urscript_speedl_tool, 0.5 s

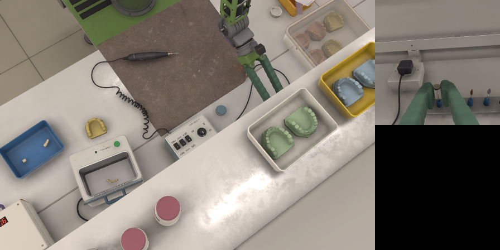R 386 1287 487, 55 48 -68, -76 -4 -65, 13. Camera 1356, 6 95 31, 100 -6 0

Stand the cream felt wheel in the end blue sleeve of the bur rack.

speedl(in_tool([-0.002, 0.000, 0.003, 0.00, 0.02, 0.01]), a=5)
rq_move(233)
